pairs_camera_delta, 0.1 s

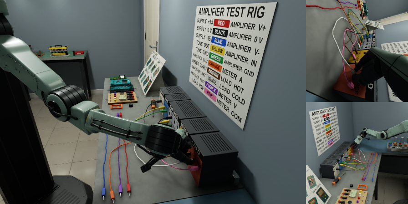R 130 208 686, 61 67 42, -13 -43 89, 1, tips 19 42 149, 23 69 151, 8 54 75, -14 52 67. Base. Camera 576, 1 -90 -44

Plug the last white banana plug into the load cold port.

position x=-1 y=+0 z=+0 rotation rx=+0.2 ry=+0.3 rz=-0.6 grip=-1 thumb thumb_x=+0 thumb_y=-1 thumb_z=+0 index index_x=+0 index_y=+0 index_z=-1 middle middle_x=+0 middle_y=+0 middle_z=+1 ring ring_x=+0 ring_y=-1 ring_z=+0 | base forward=+0 left=+0 turn_left=+0.0
